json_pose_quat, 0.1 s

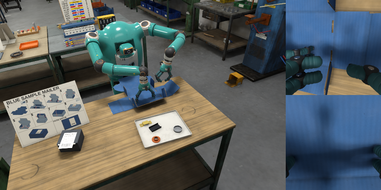R 500 -16 838, 1 0 -100, 2 100 0, 119, tips 0 -68 145, 12 68 146, -12 68 147. L 484 142 933, -7 -23 -97, 1 97 -23, 32, tips 0 27 132, 12 -22 130, -12 -22 130. Base. Camera 1585 -460 1739, -75 29 -59, 41 91 -7
{"right": {"position": [0.500, -0.016, 0.838], "rotation": [0.004, 0.008, 1.000, 0.000], "gripper": 0.119, "thumb": [0.000, -0.068, 0.145], "index": [0.012, 0.068, 0.146], "middle": [-0.012, 0.068, 0.147]}, "left": {"position": [0.484, 0.142, 0.933], "rotation": [0.034, -0.011, -0.993, 0.116], "gripper": 0.032, "thumb": [0.000, 0.027, 0.132], "index": [0.012, -0.022, 0.130], "middle": [-0.012, -0.022, 0.130]}, "base": [0.000, 0.000, 0.000]}

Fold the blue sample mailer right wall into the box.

{"right": {"position": [0.498, -0.015, 0.825], "rotation": [0.003, 0.010, 1.000, -0.021], "gripper": 0.120, "thumb": [0.000, -0.069, 0.146], "index": [0.012, 0.072, 0.146], "middle": [-0.012, 0.066, 0.147]}, "left": {"position": [0.485, 0.134, 0.935], "rotation": [0.037, -0.010, -0.992, 0.119], "gripper": 0.029, "thumb": [0.000, 0.024, 0.130], "index": [0.012, -0.023, 0.130]}}
